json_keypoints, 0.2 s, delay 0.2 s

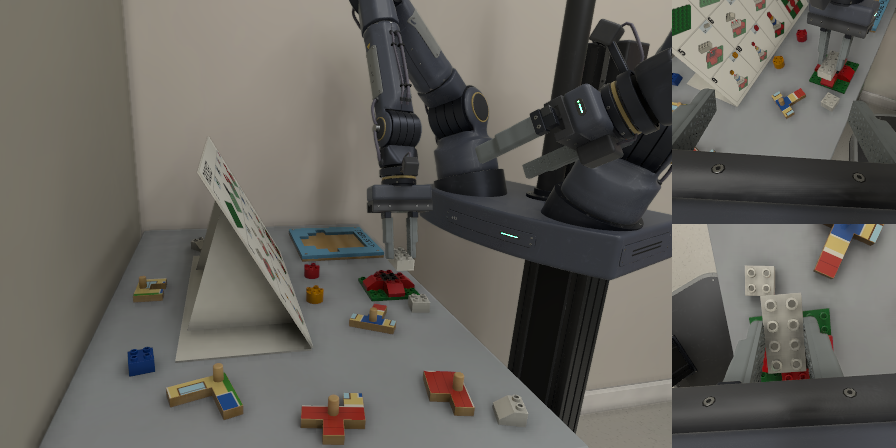R 373 -24 90, 13 30 -95, 92 -40 0, 31. L 409 203 291, 21 -82 -53, -97 -9 -24, 110. Base. Camera 920 561 367, -54 -79 -28, -83 56 4
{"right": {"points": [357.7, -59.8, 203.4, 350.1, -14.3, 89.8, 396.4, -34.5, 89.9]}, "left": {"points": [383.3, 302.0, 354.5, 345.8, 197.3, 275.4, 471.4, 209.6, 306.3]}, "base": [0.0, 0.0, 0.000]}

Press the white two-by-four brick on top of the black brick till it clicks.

{"right": {"points": [350.8, -96.9, 184.6, 355.6, -57.9, 70.7, 374.3, -65.3, 70.8]}, "left": {"points": [383.1, 301.7, 354.6, 345.7, 197.1, 275.3, 471.4, 209.4, 306.3]}}
